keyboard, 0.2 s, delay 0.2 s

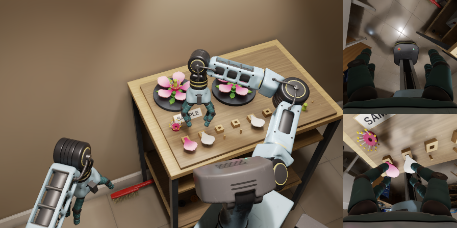R 79 1023 833, 0 95 -32, 100 0 1, 43, tips 18 -30 131, 19 30 131, -19 30 131, -19 -30 131. L -239 944 492, 0 100 0, 61 0 79, 112, tips 19 66 131, 19 -66 131, -19 -66 131, -19 66 131. Base. Camera 1132, -1 76 65, 100 1 0

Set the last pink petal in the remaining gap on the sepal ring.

R> a4 f12 s11 q4
